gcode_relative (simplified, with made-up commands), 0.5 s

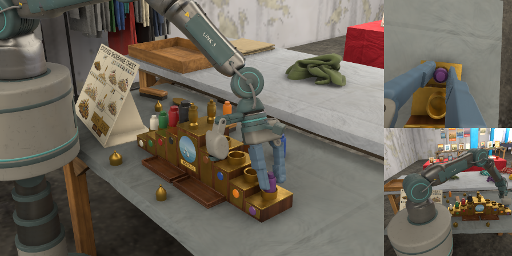R 504 -596 801, 1 -38 -93, -100 -2 0, 28. Base. Camera -52 -1373 1340, 39 84 -38, 90 -43 -3

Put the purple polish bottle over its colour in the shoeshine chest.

G91 G1 X0.2 Y0.0 Z0.0 A0.0 B0.2 C0.0 S42.4
